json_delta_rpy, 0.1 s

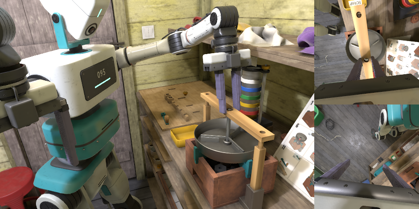R 240 -400 1137, 0 0 -100, 34 94 0, 128. L 558 20 1109, 11 -18 -98, 84 55 0, 36. Base. Camera 557 -632 1403, -30 87 -40, 95 30 -7

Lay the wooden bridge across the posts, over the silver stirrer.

{"left": {"position": {"x": 0.1, "y": 0.1, "z": -2.4}, "grip": 0.19}}
